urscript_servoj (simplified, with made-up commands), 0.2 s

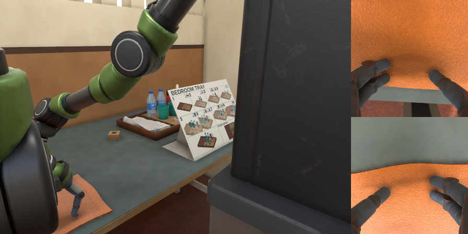R joints -22 33 33 45 -54 95, 585 53 25, 0 0 -100, -10 -99 0, 55, tips 0 -36 145, 12 36 146, -12 36 146. L joints -14 -5 86 40 -78 90, 404 71 26, 1 0 -100, -10 -99 0, 54, tips 0 36 146, 12 -35 147, -12 -35 147. Torso joints 773. Base. Camera -127 234 448, 62 -72 -31, -76 -66 0
right: servoj([-0.3883, 0.5777, 0.5790, 0.7772, -0.9413, 1.6567])
right: rq_move(144)
right: set_thumb([0.000, -0.036, 0.145])
right: set_index([0.012, 0.036, 0.146])
right: set_middle([-0.012, 0.036, 0.146])
left: servoj([-0.2399, -0.0888, 1.5091, 0.7062, -1.3628, 1.5724])
left: rq_move(145)
left: set_thumb([0.000, 0.036, 0.146])
left: set_index([0.012, -0.035, 0.147])
left: set_middle([-0.012, -0.035, 0.147])
set_torso([0.773])
set_base([0.000, 0.000, 0.0000])

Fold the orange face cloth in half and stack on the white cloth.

right: servoj([-0.3870, 0.5911, 0.5442, 0.7882, -0.9270, 1.6372])
right: rq_move(143)
left: servoj([-0.2419, -0.0856, 1.4949, 0.7078, -1.3532, 1.5664])
left: set_thumb([0.000, 0.037, 0.146])
set_base([0.000, 0.000, 0.0002])
